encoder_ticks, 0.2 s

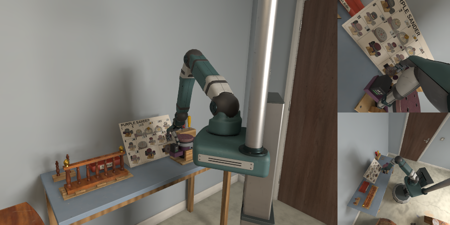R joints 48 51 112 -22 -21, 425 -401 154, -12 -19 -97, 86 -51 -1, 94, tips 15 -8 124, 21 100 125, 4 102 126. Torso joints 819. Base. Camera -46 893 684, 35 -91 -23, -93 -37 0
2593,2623,3327,1802,1804,94,15,-8,124,21,100,125,4,102,126,819,0,0,2048

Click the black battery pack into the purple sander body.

2593,2567,3348,1839,1804,96,15,-13,123,21,106,124,5,107,125,819,0,0,2048
